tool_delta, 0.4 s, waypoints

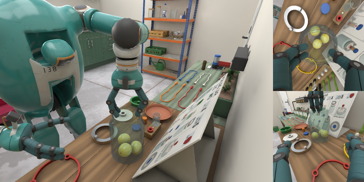R -220 335 340, 95 18 27, 27 0 -96, 126, tips 0 -75 146, 12 74 147, -12 74 147. L -24 280 389, 0 100 0, 100 0 -8, 48, tips 0 33 146, 12 -32 146, -12 -32 147. Base. Camera 1221, 1 47 88, 100 -2 0

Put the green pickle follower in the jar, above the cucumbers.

R500500500t500500500i500500500m500500500 L514500471500500500472t500484500i500515500m500516500 B500500500
